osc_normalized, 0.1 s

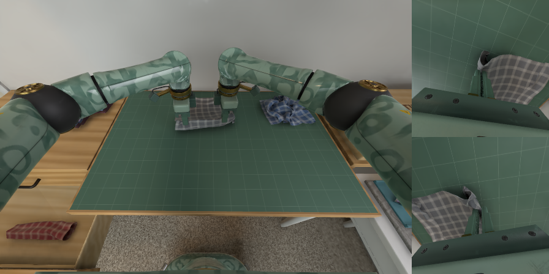R 603 -70 864, 0 1 -100, -100 -8 0, 8. L 588 79 862, 0 -1 -100, 100 9 0, 2. Base. Head 0 52. Camera 178 0 1281, 62 0 -78, 0 -100 0

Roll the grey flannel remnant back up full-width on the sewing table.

[-0.067, 0.000, 0.053, 0.001, 0.000, -0.007, 0.91, -0.065, -0.001, 0.053, -0.001, 0.001, -0.004, 0.90, 0.000, 0.000, 0.000, 0.000, 0.000]
